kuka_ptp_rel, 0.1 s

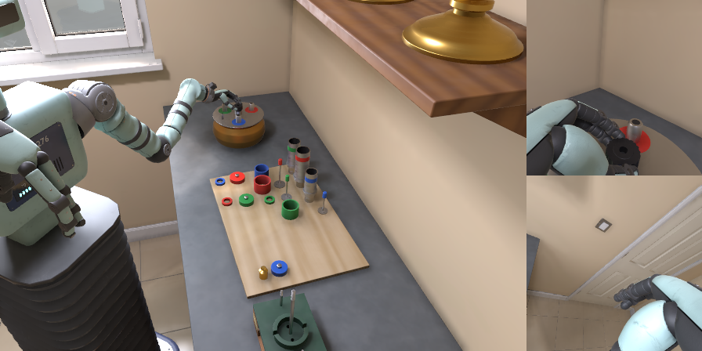R joints 124 67 -70 69 135 -121 73, 497 -261 632, 0 0 -100, 100 0 0, 81, tips 13 -10 103, 18 89 104, 3 90 105. L joints 10 29 97 86 51 -80 43, 155 804 148, 77 14 -63, 18 -98 0, 26, tips 13 -21 104, 20 -60 105, 5 -60 105. Torso joints 353. Base. Camera 841 -446 920, -33 71 -62, 91 42 0

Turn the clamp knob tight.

L: PTP_REL {A1 -0.22, A2 0.07, A3 0.13, A4 -0.34, A5 0.92, A6 0.08, A7 -0.61}
L: GRIP(11.2)
